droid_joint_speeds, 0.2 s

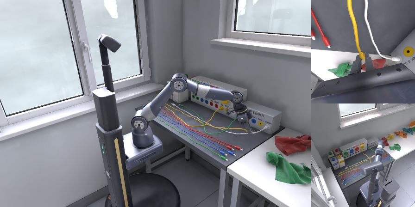R joints 45 49 52 -13 56 22, 507 -503 75, 16 -41 -90, 89 46 -5, 14. Torso joints 369. Base. Camera -571 -1114 812, 51 75 -42, 81 -58 -6

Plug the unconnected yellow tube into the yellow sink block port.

[0.10, 0.12, -0.37, 0.74, 0.28, -1.26, 1.00, 0.000, 0.000, 0.000, 0.00]
